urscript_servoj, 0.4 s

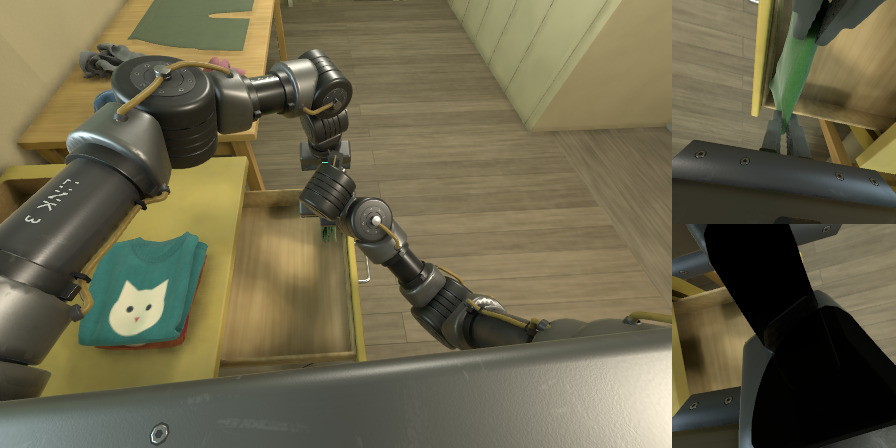R joints 24 -2 -39 109 -13 -110 54, 511 -27 851, 45 -2 -89, -5 -100 0, 9. L joints 88 -11 -106 53 -71 -1 -27, 613 -32 849, 18 -1 -98, 4 100 0, 9. Torso joints 722. Base. Head -6 57. Camera 120 -7 1404, 54 -5 -84, -10 -100 0
servoj([0.4246, -0.0425, -0.6886, 1.9014, -0.2333, -1.9127, 0.9505]) # right
rq_move(235) # right
servoj([1.5299, -0.1874, -1.8560, 0.9294, -1.2388, -0.0245, -0.4709]) # left
rq_move(234) # left
set_torso([0.722])
set_base([0.000, 0.000, 0.0000])
set_head([-0.0997, 1.0011])

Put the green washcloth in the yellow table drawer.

servoj([0.4167, -0.0271, -0.6929, 1.8865, -0.2339, -1.8825, 0.9585]) # right
rq_move(241) # right
servoj([1.5111, -0.1976, -1.8685, 0.8981, -1.2184, -0.0226, -0.4890]) # left
rq_move(241) # left
set_base([0.000, 0.000, 0.0001])
set_head([-0.0976, 0.9996])
